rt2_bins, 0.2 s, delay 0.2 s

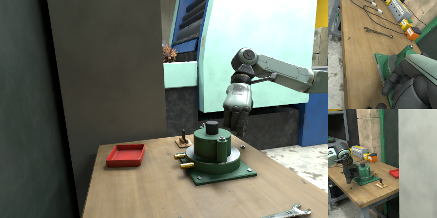R 561 12 867, 1 -1 -100, 60 80 0, 8, tips 22 37 128, 24 75 130, 8 52 90, -13 49 79. Camera 896 643 1110, -14 -97 -21, -99 15 -5

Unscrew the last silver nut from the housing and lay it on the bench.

0 138 139 148 125 126 83 238 128 128 128 128 128 128 128 128 128 128 128 128
